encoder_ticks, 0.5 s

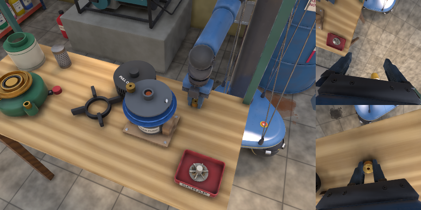R joints 17 1 87 0 -89 0, 426 -323 16, 0 0 -100, 29 96 1, 27. L joints -24 52 63 0 -115 24, 637 -38 327, 0 0 -100, 0 100 0, 94. Torso joints 834. Base. Camera 973 -350 716, -59 -13 -80, -15 99 -4
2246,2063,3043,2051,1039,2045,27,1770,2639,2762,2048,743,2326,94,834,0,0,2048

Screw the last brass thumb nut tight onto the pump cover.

2247,2061,3090,2052,995,1982,0,1770,2638,2764,2048,742,2326,94,834,0,0,2048
